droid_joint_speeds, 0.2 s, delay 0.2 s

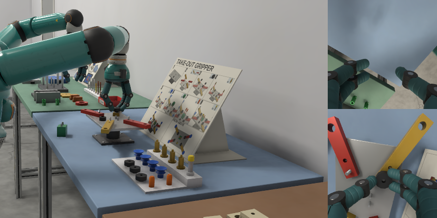R joints 131 41 -80 86 107 -91 53, 507 8 949, 0 1 -100, 94 35 0, 16, tips 0 -17 145, 12 16 146, -12 17 146. L joints 137 105 -85 121 -64 100 -94, 392 335 1005, 0 0 -100, -78 -63 0, 41, tips 0 30 145, 12 -29 146, -12 -29 146. Torso joints 367. Base. Camera 250 -1367 1217, 29 94 -19, 96 -29 5

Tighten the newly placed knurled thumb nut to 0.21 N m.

[0.19, 0.00, -0.25, -0.01, 0.17, 0.15, 2.07, 0.99, 0.000, 0.000, 0.000, 0.000, 0.000, 0.000, 0.000, 0.000, 0.000, 0.01, 0.01, 0.01, 0.00, 0.01, 0.01, 0.00, 0.67, 0.000, 0.000, 0.000, 0.000, 0.000, 0.000, 0.000, 0.000, 0.000, -0.004, 0.000, 0.000, 0.00]
